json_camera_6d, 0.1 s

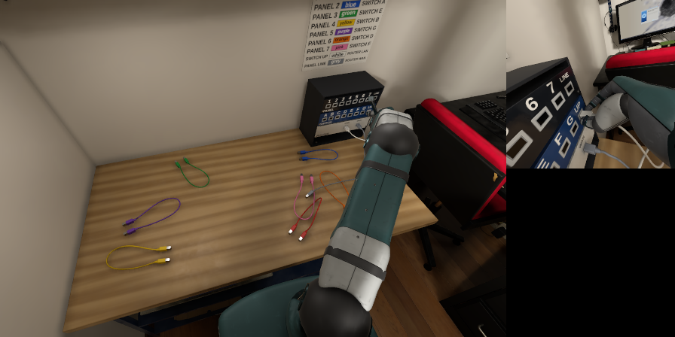R 503 -239 1012, -19 -25 95, 97 -21 14, 4, tips 13 35 124, 16 61 126, 7 45 63. Base. Head -15 49. Camera 1562, 0 -66 -75
{"arm": {"position": [0.503, -0.239, 1.012], "rotation": [-0.162, -0.946, -0.280, 0.968, -0.208, 0.144], "gripper": 0.004, "thumb": [0.013, 0.035, 0.124], "index": [0.016, 0.061, 0.126], "middle": [0.007, 0.045, 0.063]}, "base": [0.000, 0.000, 0.000], "head": [-0.259, 0.850]}

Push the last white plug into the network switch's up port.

{"arm": {"position": [0.503, -0.238, 1.012], "rotation": [-0.163, -0.946, -0.281, 0.967, -0.209, 0.145], "gripper": 0.013, "thumb": [0.014, 0.026, 0.124], "index": [0.016, 0.069, 0.126], "middle": [0.007, 0.045, 0.065]}, "base": [0.000, 0.000, 0.000], "head": [-0.258, 0.850]}
